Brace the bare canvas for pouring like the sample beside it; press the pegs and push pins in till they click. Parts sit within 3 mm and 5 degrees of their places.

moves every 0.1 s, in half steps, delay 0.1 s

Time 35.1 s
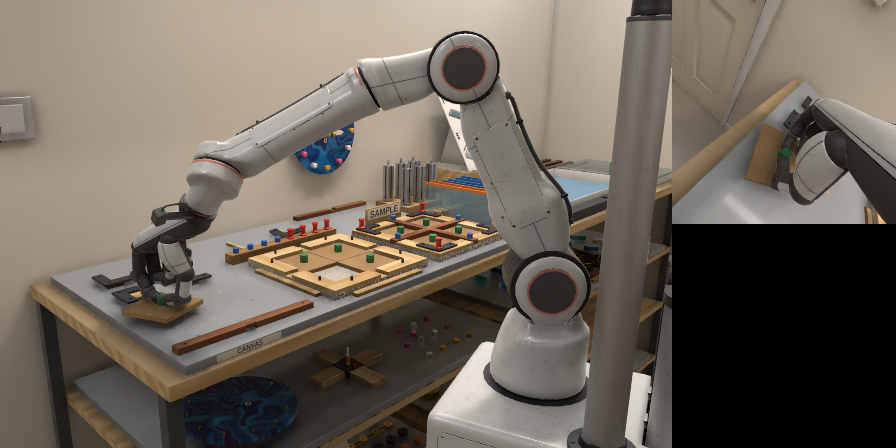C516 R428612514500600501418499557001t525550653i526582655m509561599r486557588l470556579e553509487

R572460544500506500500m500500496r500501496l500501497
R596464558500510500500m500500496r500501496l500501497
R609472567500512500500
R614478572502512501500m500500496r499501496l500501497
R617484574503514499500
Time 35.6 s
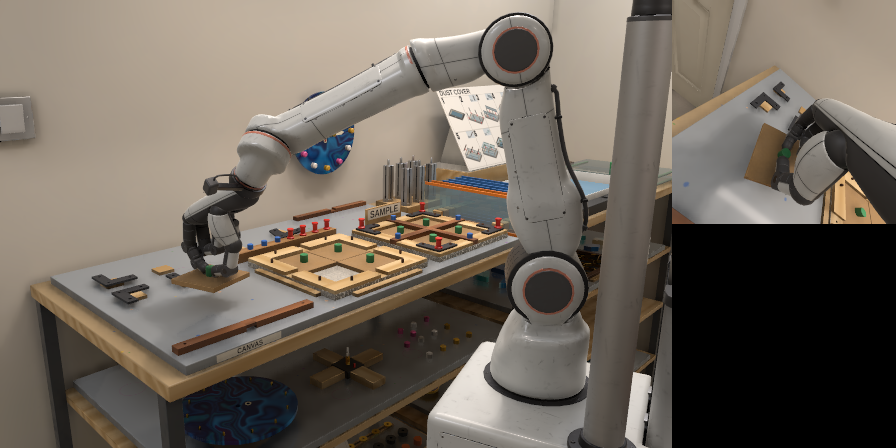C516 R452603529498600501423497564001t524549654i526582656m509561593r486558583l470558575e576503487

R617488574501514498500m500501497r499501497l500501498
R617494574502514496500m500502498r500502498l500501498
R616498573502514496500
R616502571501512498500
R615508570503512499500m500501499r499502499
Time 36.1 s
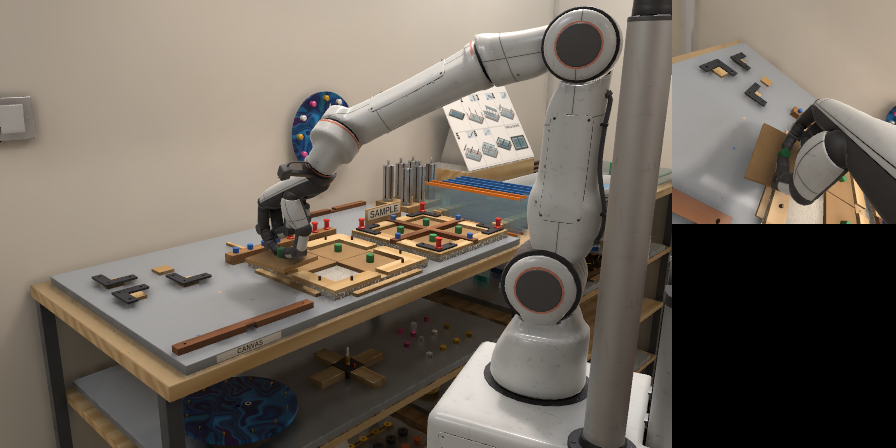C516 R484602548497600502431497573002t524549654i526582656m509563589r486560580l469559572e596503479

R608516566504512497500
R592522558502512496500
R562526541502508496500
R536528523
R515518510
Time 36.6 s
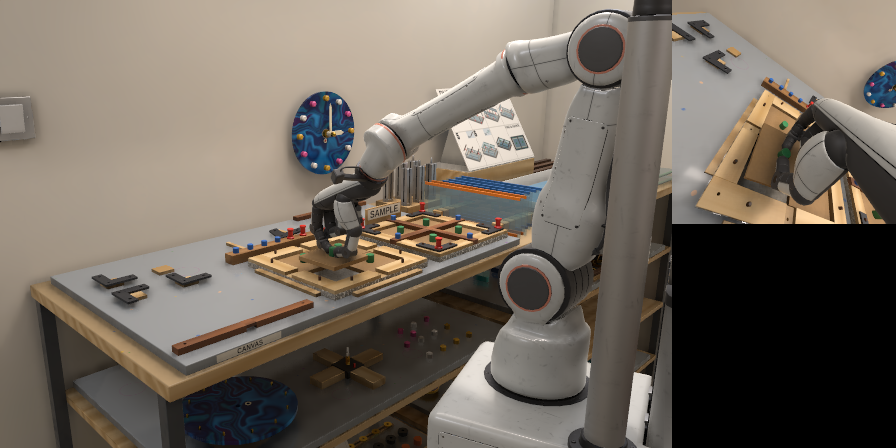C516 R504608560498600503437496578002t524549654i526582656m509564589r485561579l469559572e600504472

R504506505501502498500
hold
hold
hold
hold
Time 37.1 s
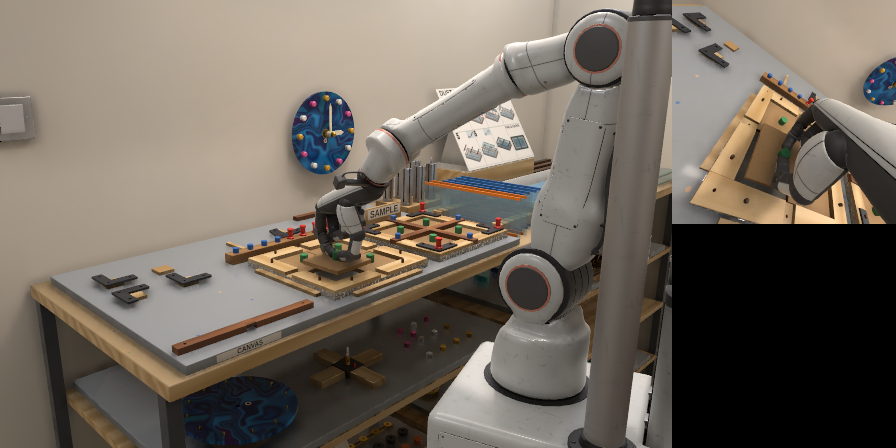C516 R505609561499600503438496578002t524549654i526582656m509564589r485561579l469559572e599504473

hold
R500500500
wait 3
R500504500500504500500
R500508500499510502500
R501512498
R501514494
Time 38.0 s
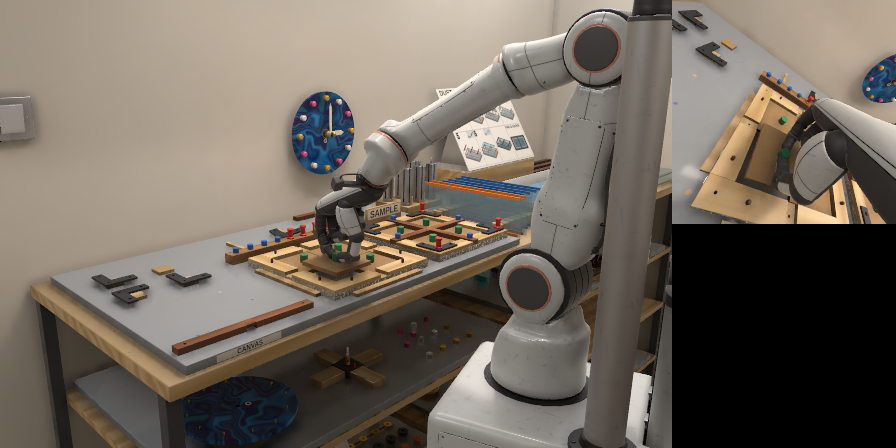C516 R505610561498600503441496581002t524549654i526582656m509564589r485561579l469559572e599503473

R503510486
R506504480
R505506487
R502512496
R499516502
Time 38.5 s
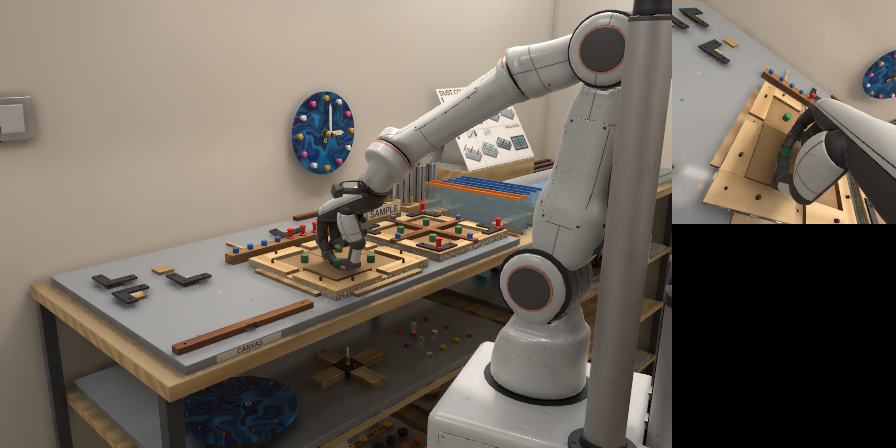C516 R505613558498600503441496581002t524550654i526582656m509564589r485561579l469559572e600504473

R501514503
hold
R500502500
hold
hold
